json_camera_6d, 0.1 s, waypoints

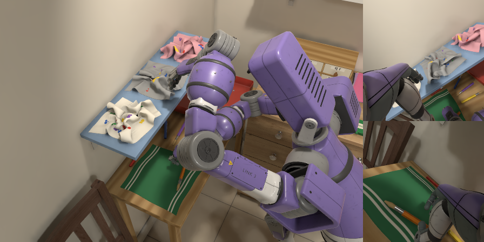R 7 183 1365, 4 68 73, -96 -17 21, 17, tips 17 24 107, 17 69 108, 6 43 75, -10 40 66. L 32 -108 1078, 4 68 73, 89 31 -34, 96, tips 15 12 123, 21 -106 124, 4 -106 125, -13 -107 122. Base. Camera 1168, -4 -68 -73
{"right": {"position": [0.007, 0.183, 1.365], "rotation": [-0.267, 0.715, -0.647, -0.963, -0.173, 0.206], "gripper": 0.017, "thumb": [0.017, 0.024, 0.107], "index": [0.017, 0.069, 0.108], "middle": [0.006, 0.043, 0.075], "ring": [-0.010, 0.040, 0.066]}, "left": {"position": [0.032, -0.108, 1.078], "rotation": [0.455, -0.668, 0.589, 0.890, 0.309, -0.336], "gripper": 0.096, "thumb": [0.015, 0.012, 0.123], "index": [0.021, -0.106, 0.124], "middle": [0.004, -0.106, 0.125], "ring": [-0.013, -0.107, 0.122]}, "base": [0.000, 0.000, 0.000]}

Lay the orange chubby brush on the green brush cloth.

{"right": {"position": [0.007, 0.185, 1.367], "rotation": [-0.271, 0.713, -0.646, -0.962, -0.176, 0.209], "gripper": 0.016, "thumb": [0.017, 0.024, 0.107], "index": [0.017, 0.067, 0.108], "middle": [0.006, 0.043, 0.075], "ring": [-0.010, 0.040, 0.066]}, "left": {"position": [0.032, -0.108, 1.078], "rotation": [0.455, -0.668, 0.589, 0.890, 0.309, -0.336], "gripper": 0.096, "thumb": [0.015, 0.012, 0.123], "index": [0.021, -0.106, 0.124], "middle": [0.004, -0.106, 0.125], "ring": [-0.013, -0.107, 0.122]}, "base": [0.000, 0.000, 0.000]}
